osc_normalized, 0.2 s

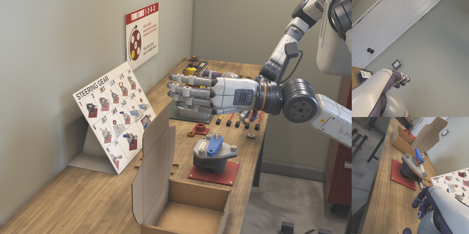R 337 -178 88, 16 9 -98, 40 90 14, 26, tips 16 18 107, 16 75 108, 6 44 74, -10 40 66, -21 39 60. L 400 467 458, 91 -40 3, -40 -91 -9, 96, tips 15 12 123, 21 -106 124, 4 -106 125, -13 -107 122, -28 -104 102. Base. Camera 199 1282 725, 25 -88 -39, -96 -29 2

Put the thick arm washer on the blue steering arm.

[-0.031, -0.126, -0.102, -0.058, 0.098, 0.147, 0.45, 0.000, 0.000, 0.000, 0.000, 0.000, 0.000, 0.000, 0.000, 0.000, 0.000, 0.000, 0.000, 0.000, 0.000, 0.000, 0.000, 0.000, 0.000, 0.000, 0.000, 0.000, -1.00, 0.000, 0.000, 0.000, 0.000, 0.000, 0.000, 0.000, 0.000, 0.000, 0.000, 0.000, 0.000, 0.000, 0.000, 0.000, 0.000, 0.000, 0.000]
